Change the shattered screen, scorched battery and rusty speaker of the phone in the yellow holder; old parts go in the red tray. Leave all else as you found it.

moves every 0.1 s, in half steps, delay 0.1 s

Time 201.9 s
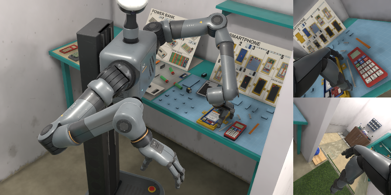C535 R513690429500600500595500467096t517487622i529606623m506607625r482607621e421691469 L599744564501600501435501424056t517503624i528404625m506456575r487459566e581643615

hold
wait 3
L505510496
L510516492
L506518494
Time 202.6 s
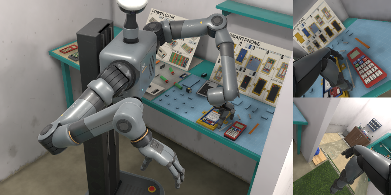C535 R513690429500600500595500467096t517487622i529606623m506607625r482607621e421691469 L600746563501600501435501424056t517503624i528404625m506456575r487459566e581644614

L499514497
L497512501500500500500
L497512501
L499510502
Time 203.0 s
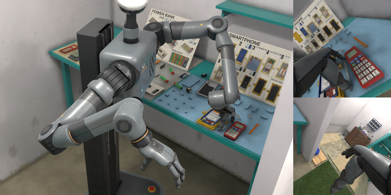C535 R513690429500600500595500467096t517487622i529606623m506607625r482607621e421691469 L601749562500600501435501424056t517503624i528404625m506456575r487459566e581647612

L499508502
hold
Li500500499
Lt500500499
hold
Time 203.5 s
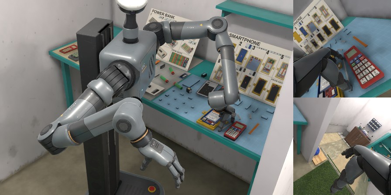C535 R513690429500600500595500467096t517487622i529606623m506607625r482607621e421691469 L601749562501600500435501424057t517504624i528404625m506456575r487459566e581647613

hold
Lt501499500
Lt501496501i500503501
Li500504501
Lt501495501
hold
